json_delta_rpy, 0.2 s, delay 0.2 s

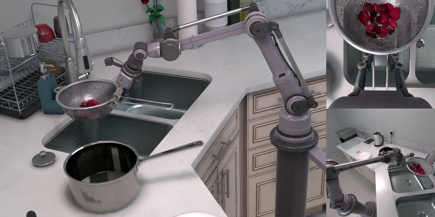R 558 -278 135, 35 -34 -87, -71 -71 0, 37. Camera 906 1408 1039, -26 -84 -49, -94 33 -8

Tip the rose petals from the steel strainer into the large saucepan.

{"arm": {"position": {"x": 1.0, "y": 16.5, "z": 5.4}, "rotation": {"roll": -0.2, "pitch": 0.4, "yaw": 4.6}, "grip": 0.26}}
